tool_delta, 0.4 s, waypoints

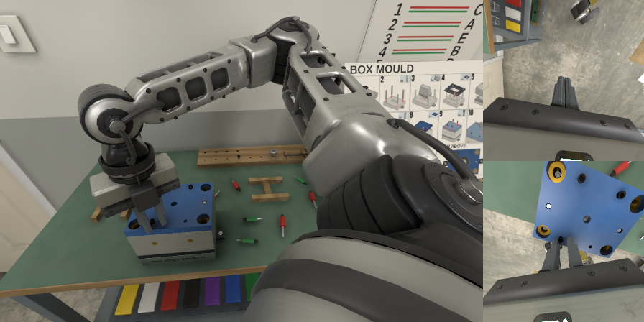R -161 306 227, -1 100 -1, 81 1 59, 16. L -392 223 -123, -1 100 1, 16 1 -99, 0. Base. Head -54 36. Camera 445, 0 59 80, 100 0 0

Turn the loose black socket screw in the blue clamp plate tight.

R508490501499501484499 L500499500500500500505 B500500500
